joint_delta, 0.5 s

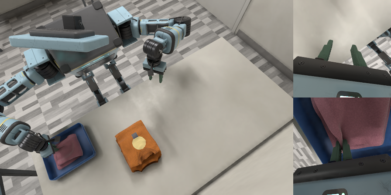R joints 125 83 -95 114 -91 86 -59, 430 -441 33, 0 1 -100, 100 1 0, 6. L joints 128 56 -69 125 98 -102 13, 442 233 188, 17 -7 -98, -82 -56 -11, 50. Torso joints 307. Base. Camera 866 -23 999, -40 17 -90, 52 85 -7

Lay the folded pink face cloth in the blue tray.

R498513503514504503500528 B500500500
